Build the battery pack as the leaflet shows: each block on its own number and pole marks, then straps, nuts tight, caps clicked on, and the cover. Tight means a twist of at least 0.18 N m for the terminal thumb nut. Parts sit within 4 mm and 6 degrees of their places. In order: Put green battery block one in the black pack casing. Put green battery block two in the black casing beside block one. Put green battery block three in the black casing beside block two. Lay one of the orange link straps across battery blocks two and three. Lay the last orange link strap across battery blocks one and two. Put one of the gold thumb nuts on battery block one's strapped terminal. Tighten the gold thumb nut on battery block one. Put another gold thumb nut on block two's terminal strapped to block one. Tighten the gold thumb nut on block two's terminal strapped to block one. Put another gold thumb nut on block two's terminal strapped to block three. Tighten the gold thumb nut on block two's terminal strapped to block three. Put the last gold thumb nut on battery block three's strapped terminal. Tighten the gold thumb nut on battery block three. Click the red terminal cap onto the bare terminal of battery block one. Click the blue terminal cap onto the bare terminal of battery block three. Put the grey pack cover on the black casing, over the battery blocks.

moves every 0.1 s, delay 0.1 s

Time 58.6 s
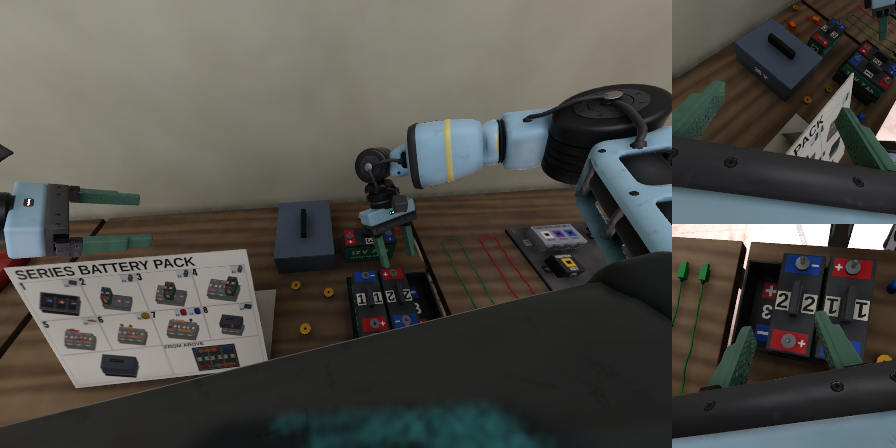C549 R534610322527577442410500457059e583536324 L415572321565558550561500421110e358568225

R496498510500518500500e508499498
R496499510499518500500e507500498
R497499510499519500500e508502498
R496498511499519500497
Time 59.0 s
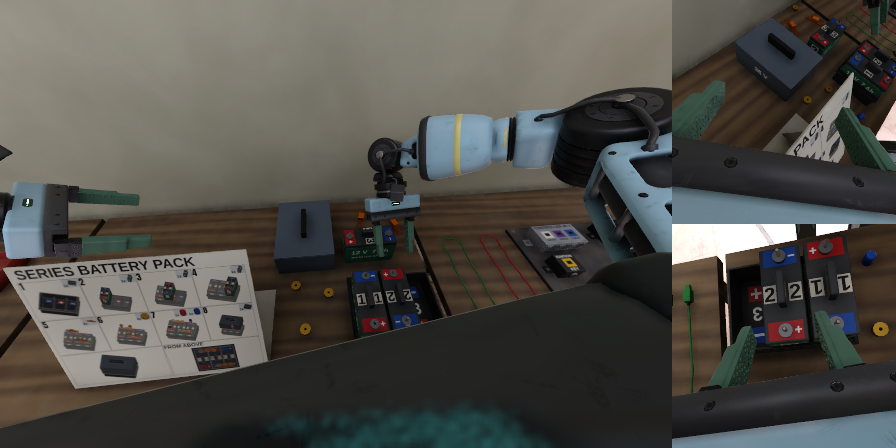C549 R532609326509576436401500487059e586536323 L415572321565558550561500421110e358568225

R496499511499518500500
R496500511499518501500
R497500511499519501500
R496500511499519500500
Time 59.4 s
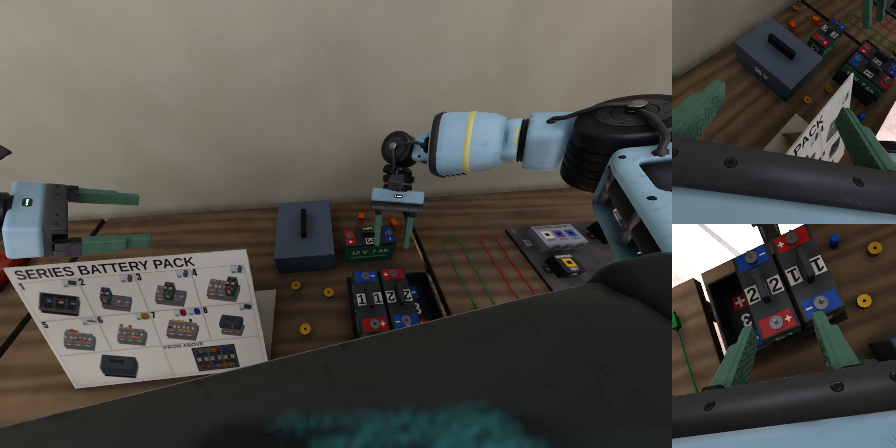C549 R530609331490575435401500515056e591538321 L415572321565558550561500421110e358568225

R496499512500518500500
R496500512500518501500e510499496
R497500512499519501500
R496500513499518501500
